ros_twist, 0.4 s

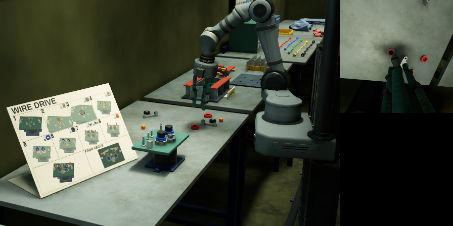R 395 -219 108, 12 -8 -99, 69 -71 14, 38. Base. Camera 181 1736 699, 17 -94 -31, -98 -18 1

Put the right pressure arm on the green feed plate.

twist: {linear: {x: -0.018, y: -0.122, z: -0.084}, angular: {x: 0.17, y: 0.30, z: 0.20}}
gripper: {position: 0.038}
cmd_vel: {linear: {x: 0.000, y: 0.000}, angular: {z: 0.000}}
